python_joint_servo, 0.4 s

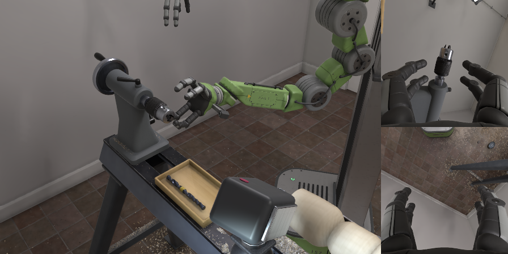R joints -26 106 -11 16 123 144 59, 644 77 1152, 0 0 -100, 0 100 0, 126, tips 18 -74 147, 18 74 147, -18 74 147, -18 -74 147. L joints 32 -27 64 71 77 40 88, 472 611 1106, 35 89 29, -37 -15 92, 68, tips 18 42 144, 18 -42 144, -18 -42 144, -18 42 144. Torso joints 648. Camera 169 1419 1649, 26 -77 -58, -96 -29 -4
right.servo_j([-0.453, 1.846, -0.190, 0.281, 2.147, 2.513, 1.029])
right.gripper.move(0.126)
right.move_thumb(0.018, -0.074, 0.147)
right.move_index(0.018, 0.074, 0.147)
right.move_middle(-0.018, 0.074, 0.147)
right.move_ring(-0.018, -0.074, 0.147)
left.servo_j([0.558, -0.466, 1.116, 1.247, 1.336, 0.706, 1.539])
left.gripper.move(0.068)
left.move_thumb(0.018, 0.042, 0.144)
left.move_index(0.018, -0.042, 0.144)
left.move_middle(-0.018, -0.042, 0.144)
left.move_ring(-0.018, 0.042, 0.144)
torso.move(0.648)

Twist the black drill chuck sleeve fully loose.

right.servo_j([-0.452, 1.846, -0.190, 0.280, 2.147, 2.513, 1.029])
left.servo_j([0.648, -0.415, 1.081, 1.213, 1.288, 0.464, 1.547])
left.move_thumb(0.018, 0.041, 0.145)
